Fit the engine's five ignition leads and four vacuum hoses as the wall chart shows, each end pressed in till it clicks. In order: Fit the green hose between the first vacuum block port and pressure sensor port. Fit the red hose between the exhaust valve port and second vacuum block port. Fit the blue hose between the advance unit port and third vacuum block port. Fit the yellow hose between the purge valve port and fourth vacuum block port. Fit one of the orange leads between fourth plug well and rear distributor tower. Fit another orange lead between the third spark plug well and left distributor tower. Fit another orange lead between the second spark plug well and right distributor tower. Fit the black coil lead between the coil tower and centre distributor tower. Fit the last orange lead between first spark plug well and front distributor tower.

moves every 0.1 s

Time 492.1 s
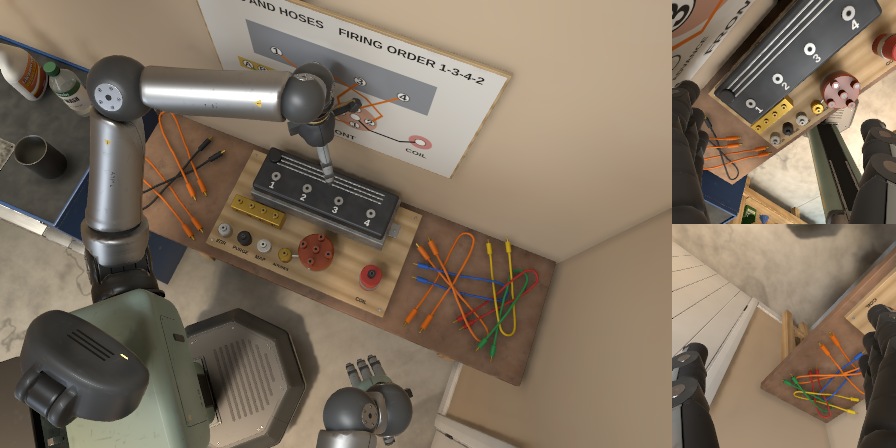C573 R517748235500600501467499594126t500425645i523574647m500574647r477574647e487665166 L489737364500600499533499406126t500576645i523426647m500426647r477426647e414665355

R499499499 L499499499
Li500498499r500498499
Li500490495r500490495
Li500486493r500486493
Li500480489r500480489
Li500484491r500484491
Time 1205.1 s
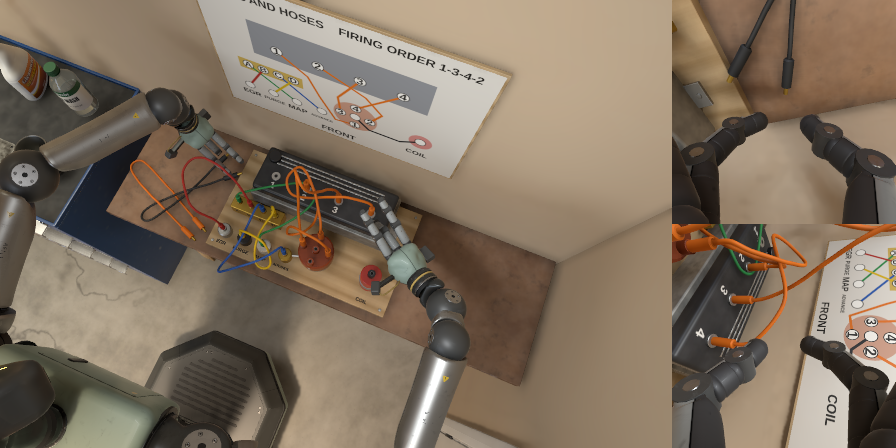C573 R522755322447534578481406528026t500477644i523602629m500521647r477603629e524739197 L414799396511599509428502569026t500523645i523399631m500479646r477398629e353712337

L498524499
L498512499
hold
L499499498
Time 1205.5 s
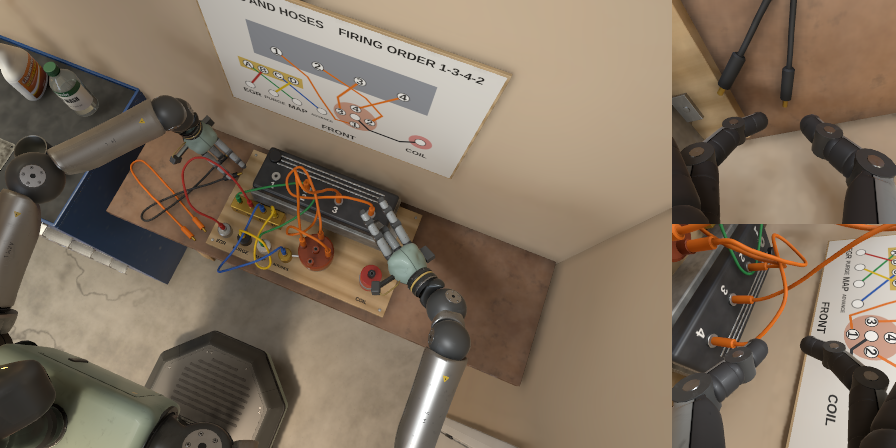C573 R522755322447534578481406528026t500477644i523602629m500521647r477603629e524739197 L414806396511599509428502569026t500523645i523399631m500479646r477398629e353716338

hold
hold
R498499499
hold
L499499500
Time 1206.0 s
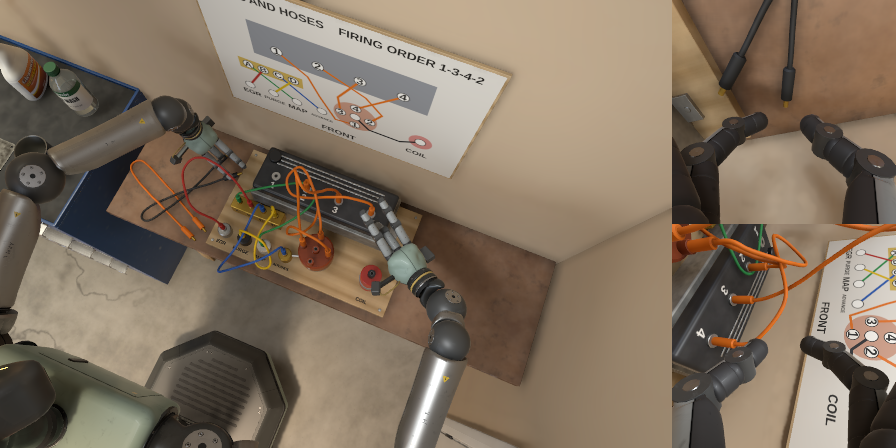C573 R522755322447534578481406528026t500477644i523602629m500521647r477603629e524739196 L414806396511599509428502569026t500523645i523399631m500479646r477398629e353716338

hold
hold
hold
L500511502
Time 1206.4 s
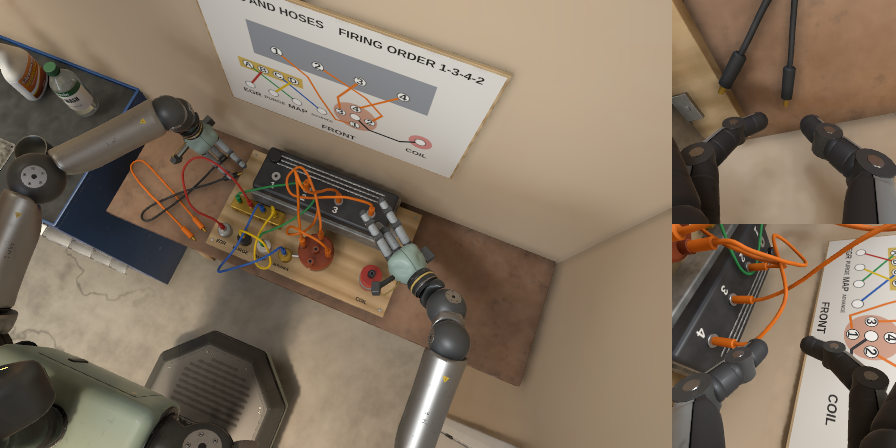C573 R522755322447534578481406528026t500477644i523602629m500521647r477603629e524739196 L414806396511599509428502569026t500523645i523399631m500479646r477398629e353716338

L503522505499500500500
L503527504499501501500
L502523503
L500519501
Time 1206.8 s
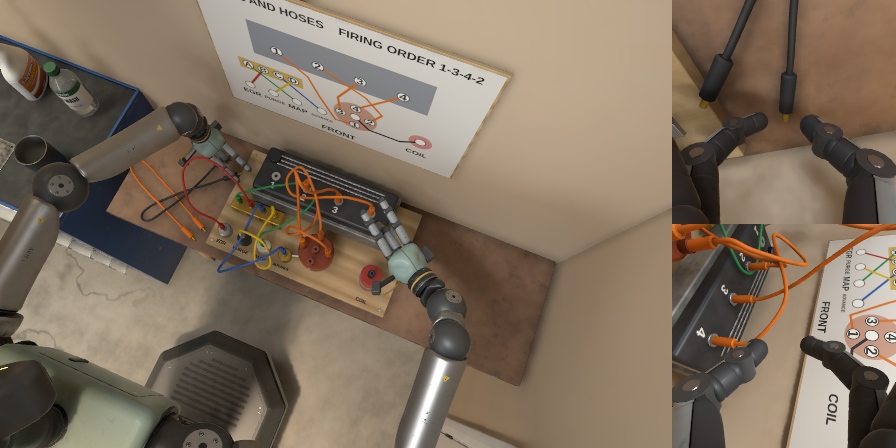C573 R522755322447534578481406529026t500477644i523602629m500521647r477603629e524739196 L416817398510599508428502570026t500523645i523399631m500479646r477398629e361724336

L499516499
L498513498
L497510499
L498508499
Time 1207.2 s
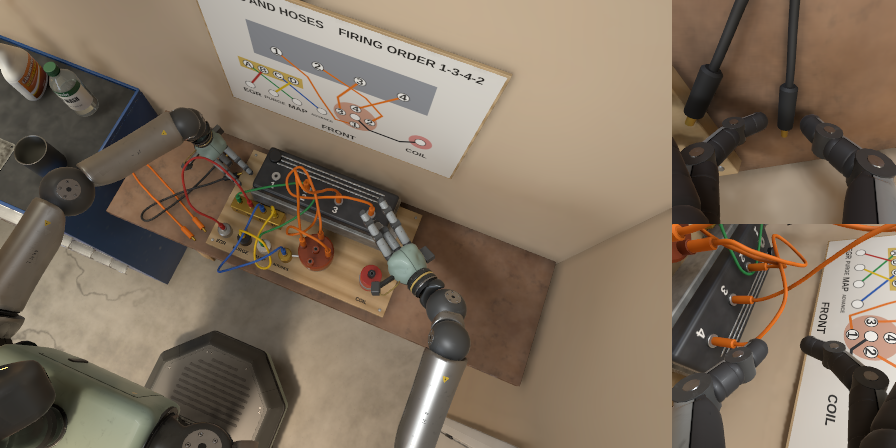C573 R522755322447534578481406528026t500477644i523602629m500521647r477603629e524739196 L416823398510599508428502570026t500523645i523399631m500479646r477398629e362728336

L498507499
L498504498
Li500498498
hold
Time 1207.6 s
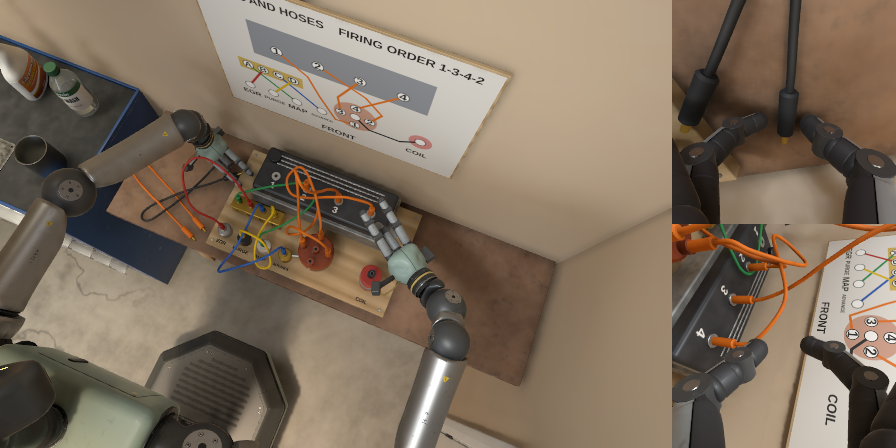C573 R522755322447534578481406528026t500477644i523602629m500521647r477603629e524739196 L416824398511599508428502570026t500523645i523399631m500479646r477398629e362730336

Li500498498
Lt500499500m500501500
L499500500t500495500m500504500
L500501500i500499499
Li500499499m500504500
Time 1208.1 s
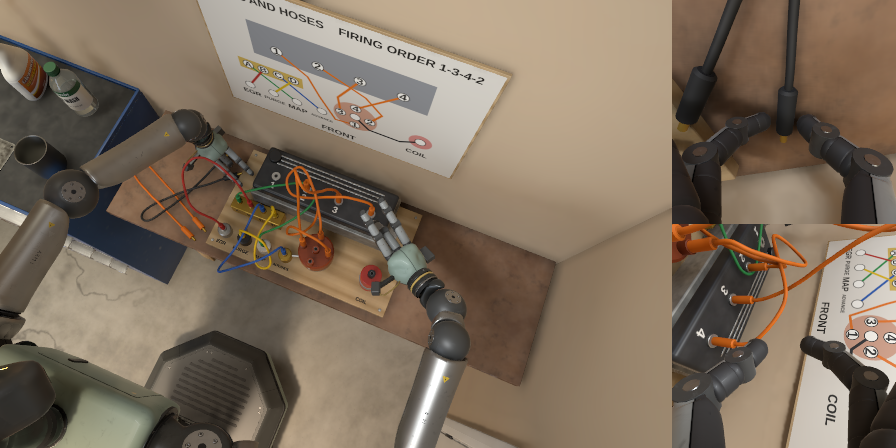C573 R522755322447534578481406528026t500477644i523602629m500521647r477603629e524739196 L416824399511599508428502570020t500519645i523399630m500482646r477398629e363730335

Lt500495500m500504500
Lm500504500
Lt500495500m500504500
L499501498t500495500m500504500
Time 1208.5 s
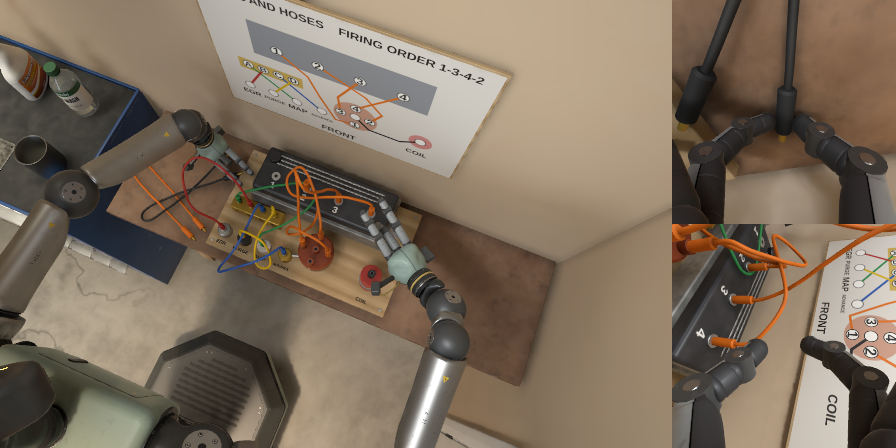C573 R522755322447534578481406528026t500477644i523602629m500521647r477603629e524739197 L416824399511599508428502570013t500516645i523398630m500486646r477398629e363730335

Lm500504500
Lt500498499m500504499
Lt500493497i500502501m500511495r500504504
L499501498t500489495i500505504m500518492r500506505
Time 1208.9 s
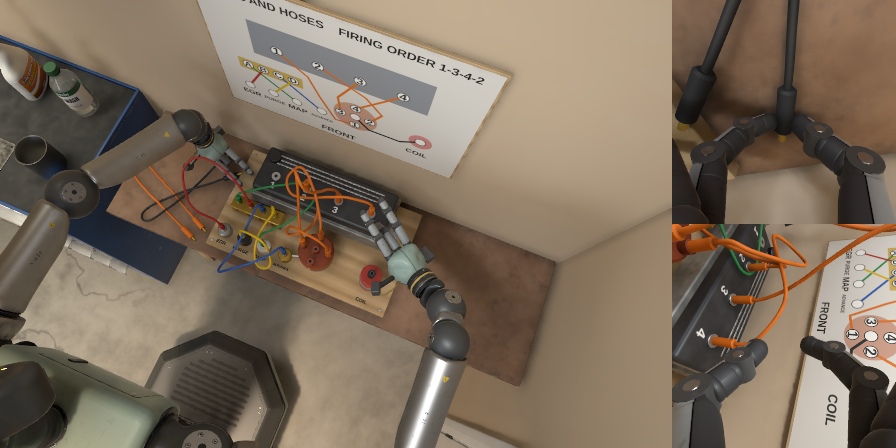C573 R522755322447534578481406528026t500477644i523602629m500521647r477603629e524739197 L416824399511599508428502570010t500515645i523399631m500487646r477399631e363730335

Lt500488495i500508506m500518492r500506505
Lt500488495i500509507m500518492r500506505
Lt500491496m500512495r500506505
Lt500495498i500506504m500506498r500507505
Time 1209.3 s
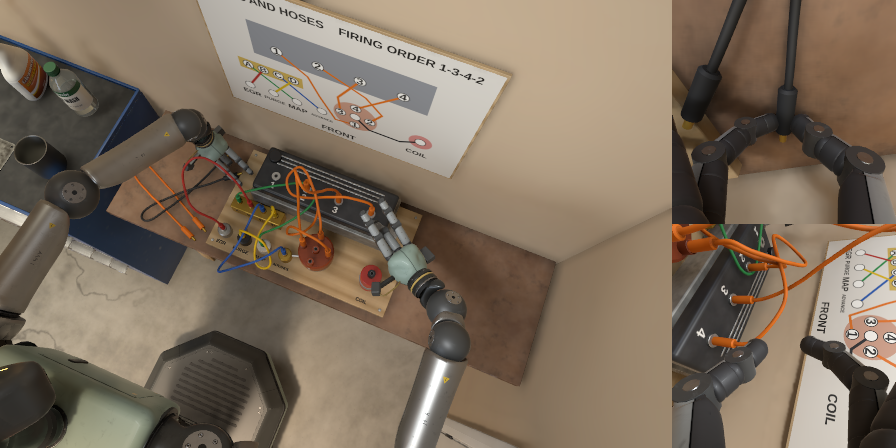C573 R522755322447534578481406528026t500477644i523602629m500521647r477603629e524739196 L417824398511599507428504570009t500514645i523403634m500488646r477406637e364730335

Li500503502r500501501
Li500502501r500498498
hold
L498500499i500501501r500497498
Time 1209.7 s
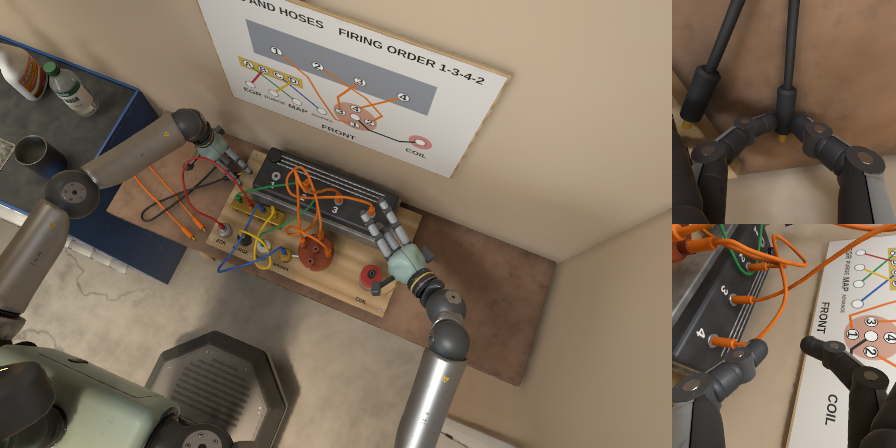C573 R522755322447534578481406528026t500477644i523602629m500521647r477603629e524739197 L417824398512599506428504570009t500514645i523403634m500487646r477408638e363730335

L498498499
L498495500
R497496499501500499500 L498492499501500500500i500500499m500508497
R492483501505497493500 L497488498500499498500
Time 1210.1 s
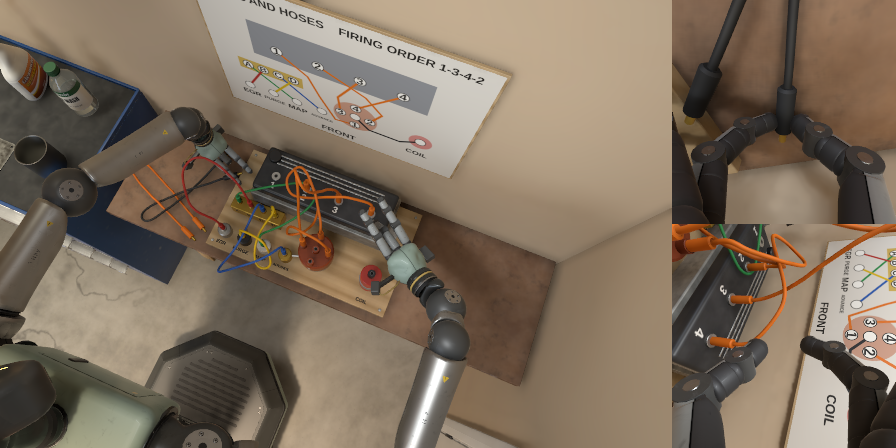C573 R521754322447534578479406527026t500477644i523602629m500521647r477603629e524739196 L416822398511599507428503569009t500514645i523405636m500487646r477405636e363729336

R486467504510494485500 L496484498498498495500
R481453507515490477500 L494478498496497491500
R478446508519488472500 L492473497495495488500
R475445510521486468500 L490467497495494486500
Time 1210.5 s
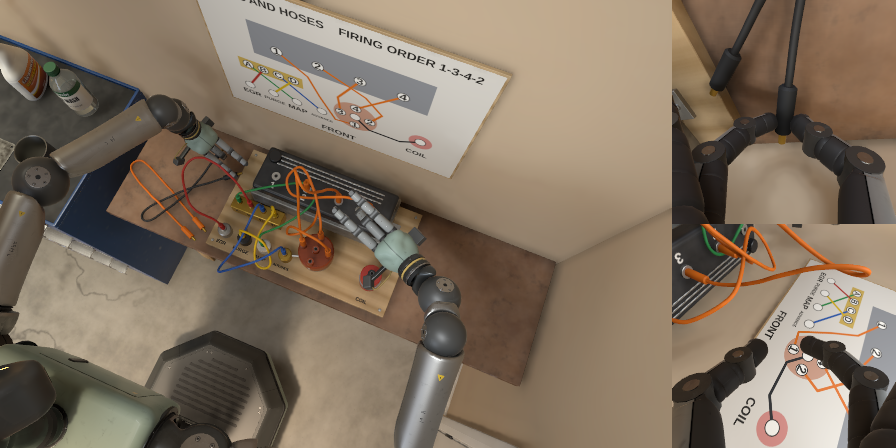C573 R514734326448534578445417499026t500477644i523602629m500521647r477603629e524736201 L415812398525597503425517564009t500514645i523407637m500487646r477405636e350724340

R473448511523485466500 L490464495494494484500i500496497
R468456512523485466500 L490464495493494484500r500499499
R463464514523485466500 L489465495493494484500i500498498r500501500
R459472517523484465500 L488465494493494484500i500499499
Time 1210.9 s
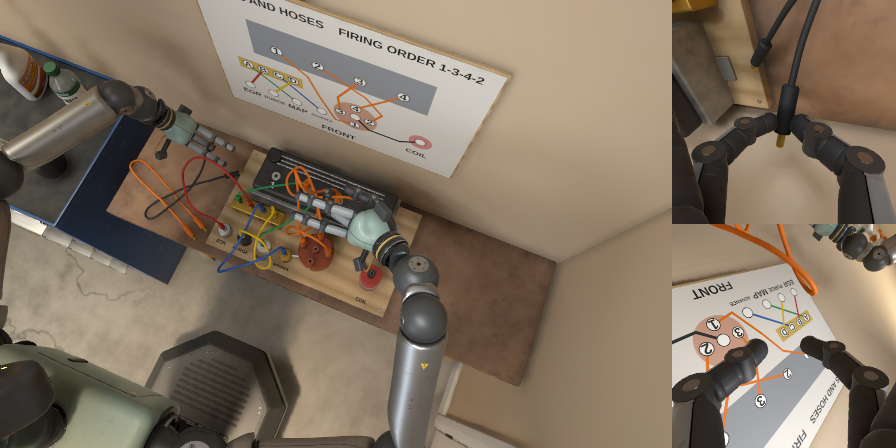C573 R500717332448535578417461461026t500477644i523602629m500521647r477603629e525732211 L411796396547588498427540555009t500514644i523407637m500488646r477408638e329721342

R456478518524484465500 L486464494492494484500t500494498m500509496
R454484518524485466500 L486465494493494484500t500493498i500499499m500510496r500498498e460501495
R454489519524485466500e498492523 L487465493493494484500m500512495r500497498
R454493518523485466500 L489465492493494484500t500492497m500513495
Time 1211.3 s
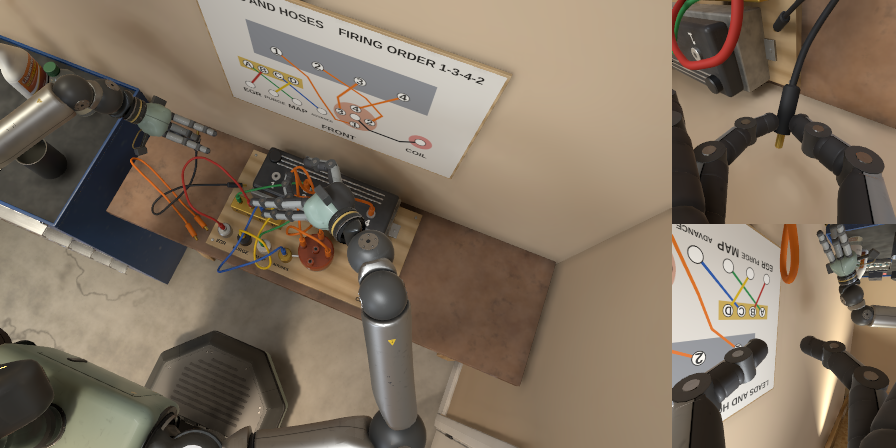C573 R481711341448535578424522439026t500477644i523602629m500521647r477603629e524729221 L406780394566575495434562543008t500514645i523410640m500488646r477410639e310721340

R453495518524484466500 L490465491493493483500t500491497i500497498m500514494
R453499519524484466500 L490466489493493484500t500490496i500497498m500515493r500498499
R453500520523485466500 L491466488493494484500t500489495i500498498m500516492
R452501519523485466500 L492466487493494484500t500488495m500518492r500501501
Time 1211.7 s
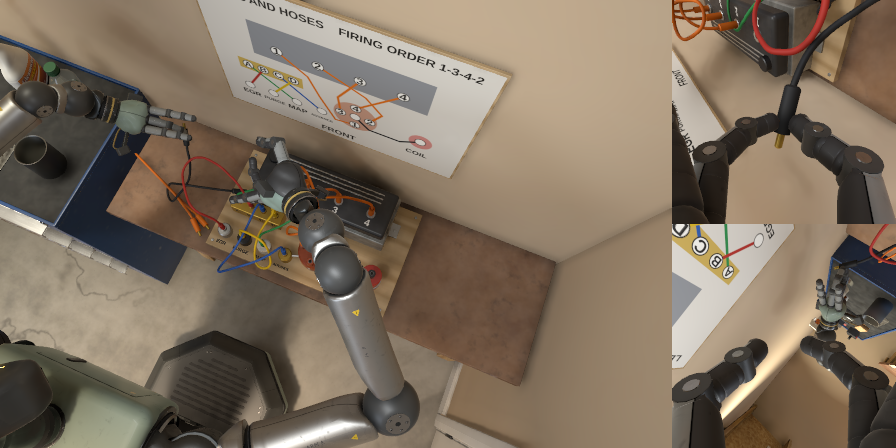C573 R460711350447535577464574442026t500477644i523602629m500521647r477603629e522726233 L403765389582556496447580530007t500513644i523409639m500489646r477408638e293726335

R451504519523485466500 L492467485493494484500t500487495i500501500m500519491r500502501
R450507520524485466500 L493468483493494484500i500505503m500520491
R448511520524484466500 L494469481493494484500i500507504r500502502
R450521520523485466500 L496470479494494483500
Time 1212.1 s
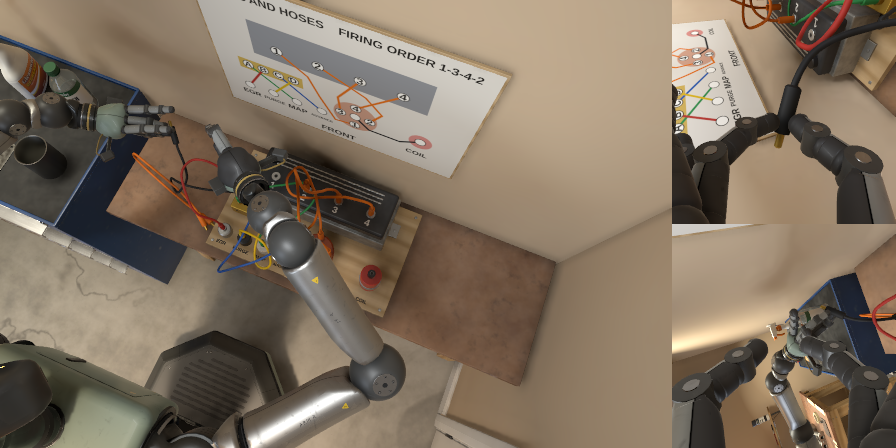C573 R438715359447535577520594471026t500477644i523602629m500521647r477603629e516723248 L400751382593535500465592517006t500513645i523414641m500489646r477412641e280732327

R452530519522486467500e484500529 L497472477494494484500t500487494i500506503m500520490
R457535515519488473500 L497476478494495486500i500506503r500500499e480510484
R462534511514490479500 L498481481495496489500r500502501e485505487
R466529507508494488500 L500489488i500505502r500504502e492500492
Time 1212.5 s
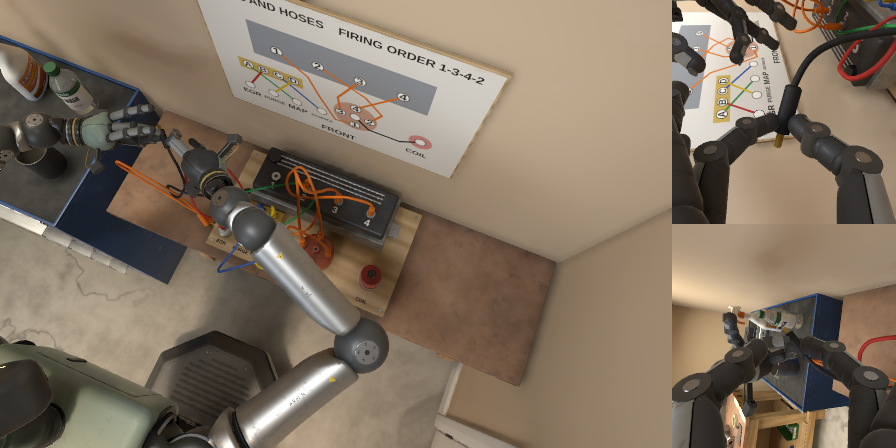C573 R420730366448536577556583499026t500477644i523602629m500521647r477603629e510724259 L399742374598519504481598508006t500513644i523420644m500489646r477413641e270736319

R471522504 L501497495i500503501r500506503e499501498
R484511501 L501499499500500499500
R495503499 Lr500505502
Lr500505502
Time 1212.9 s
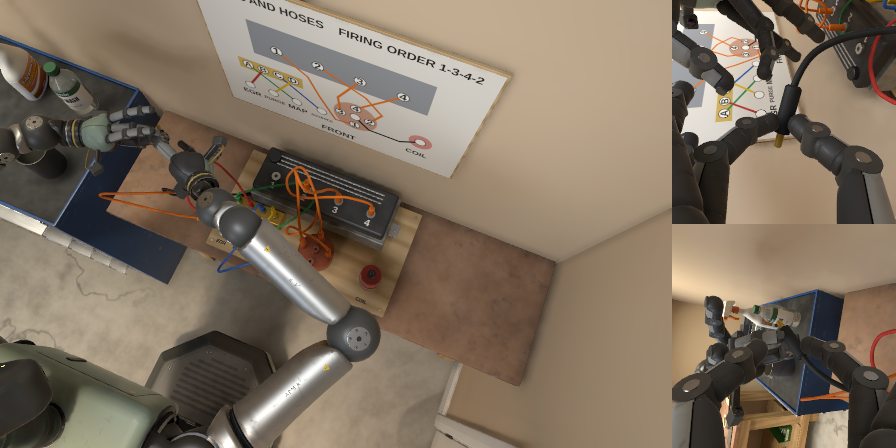C573 R413734368448536577557582500026t500477644i523602629m500521647r477603629e506727264 L399742374598518505482598507006t500513644i523423645m500489646r477419643e269736318

R501498497
L501498498
hold
R502499499 L502499499
